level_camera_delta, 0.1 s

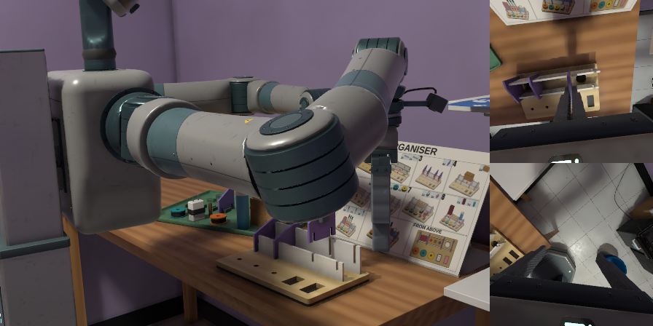R 200 298 909, 0 100 0, -19 0 -98, 128. L 160 405 1341, 0 100 -1, 64 -1 -77, 5. Base. Camera 1269, -1 20 98, 100 4 0

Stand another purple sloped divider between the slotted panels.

R500500500 L500502499500500500495 B500500500
